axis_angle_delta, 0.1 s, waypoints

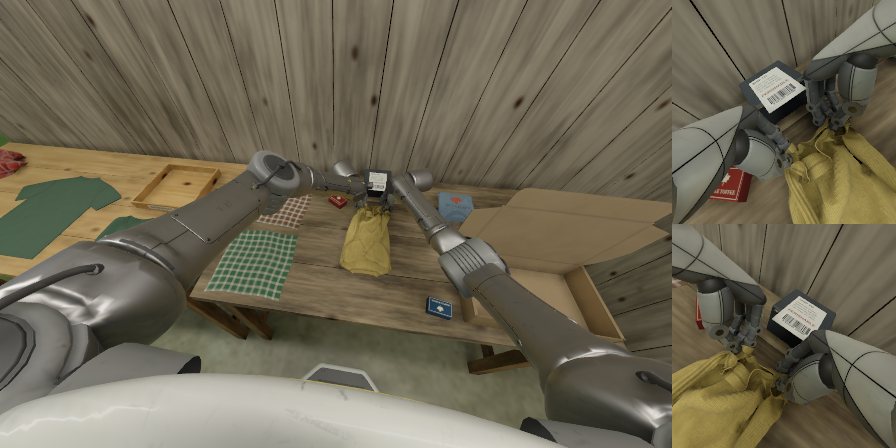R 786 -96 35, -20 18 -96, 97 19 -17, 0, tips 19 52 131, 28 62 136, 5 58 134, -12 53 131. L 788 1 34, -21 -18 -96, -97 18 17, 0, tips 19 -52 131, 26 -64 137, 6 -57 135, -11 -54 132. Base. Head 9 52. Camera 133 11 733, 61 9 -79, 15 -99 0

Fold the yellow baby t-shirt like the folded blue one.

right position: -0.6 -1.7 0.4; rotation: -0.04 0.88 0.47 1.0; thumb: 0.3 2.7 -1.6; index: -0.7 -2.4 -1.1; middle: 0.0 -1.0 -0.5; ring: 0.0 0.0 0.0
left position: -0.4 0.6 0.5; rotation: 0.85 -0.49 0.21 1.4; thumb: 0.0 -1.1 -0.4; index: -0.3 1.6 -0.6; middle: 0.0 0.3 -0.2; ring: 0.0 -0.1 0.0
base: 0.0 0.1 0.0
head: -0.4 0.1
